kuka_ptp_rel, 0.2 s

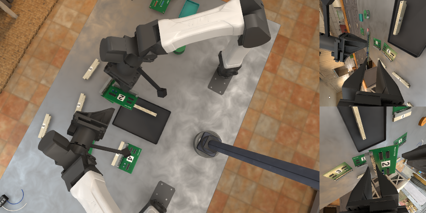R joints 36 5 102 42 81 38, 342 -30 132, 32 42 -85, -8 90 42, 17. L joints 15 -3 123 16 39 35, 342 69 152, 21 -86 -46, 16 50 -85, 29. Camera 164 74 866, 7 -14 -99, -88 -47 0

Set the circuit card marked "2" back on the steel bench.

R: PTP_REL {A1 -2.19, A2 -1.58, A3 3.09, A4 -0.24, A5 -2.70, A6 -9.77}
R: GRIP(13.0)
L: PTP_REL {A1 -1.05, A2 3.00, A3 -6.76, A4 17.58, A5 0.66, A6 -24.04}
L: GRIP(33.6)
